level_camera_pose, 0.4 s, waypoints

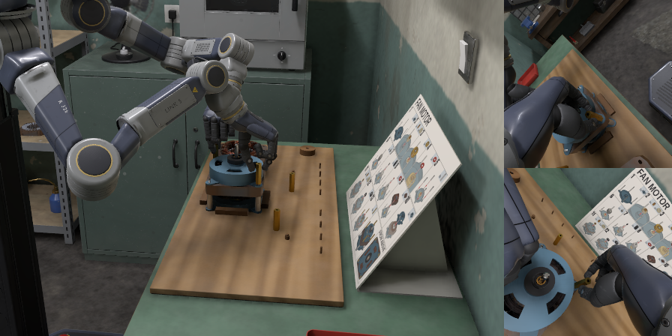R 20 514 1225, 0 100 0, 97 0 24, 4, tips 15 34 124, 15 64 125, 7 43 73, -10 40 65, -21 39 59. L -79 515 1343, 0 100 1, 28 -1 96, 4, tips 15 -33 125, 15 -60 125, 6 -43 74, -10 -40 66, -21 -39 59. Base. Camera 643, 1 39 92, 100 -2 0
R505628556500600500597500524004t500500500i500500500m500500500r500500500l500500500 L480629586500600501528499596004t500500500i500500500m500500500r500500500l500500500 B500500500

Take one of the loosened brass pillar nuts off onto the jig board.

R505628556500600500599500512000t500504500i500496500m500500502r500500501l500500502 L480628586500600500539500592000t501488497i502511496m500500497r500500497l501500497
